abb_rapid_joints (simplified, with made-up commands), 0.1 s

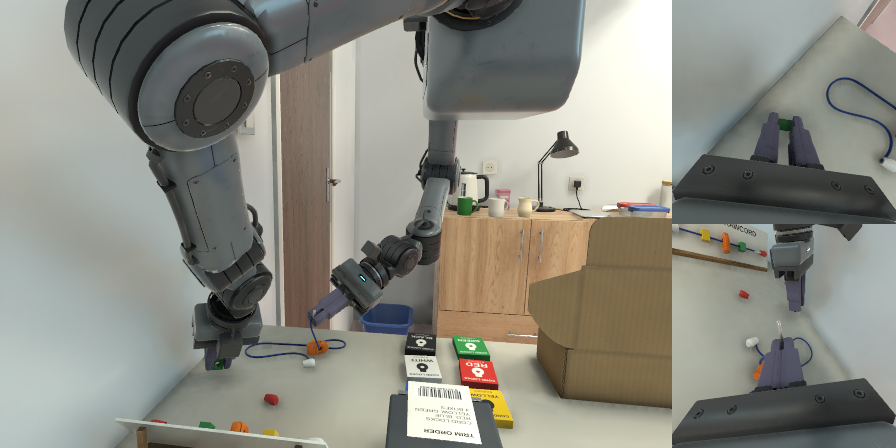R joints -3 41 -79 111 33 -10 154, 267 -8 72, 66 62 -41, 71 -36 61, 3. L joints 59 45 -115 105 -7 -28 -117, 407 107 35, 38 -43 -82, -83 -54 -10, 18. Torso joints 537. Base. Camera 104 740 380, 17 -97 -18, -99 -17 0
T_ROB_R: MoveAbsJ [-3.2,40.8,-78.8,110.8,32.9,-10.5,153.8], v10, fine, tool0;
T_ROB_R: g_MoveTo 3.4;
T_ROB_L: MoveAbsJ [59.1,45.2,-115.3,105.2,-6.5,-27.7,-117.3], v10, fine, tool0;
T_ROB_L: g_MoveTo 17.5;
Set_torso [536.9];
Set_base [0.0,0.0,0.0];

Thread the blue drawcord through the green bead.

T_ROB_R: MoveAbsJ [-3.3,40.9,-78.9,111.1,33.0,-10.6,153.7], v20, fine, tool0;
T_ROB_R: g_MoveTo 0.3;
T_ROB_L: MoveAbsJ [63.9,42.7,-113.6,109.7,-23.8,-30.0,-103.5], v200, fine, tool0;
T_ROB_L: g_MoveTo 0.0;
Set_torso [535.7];
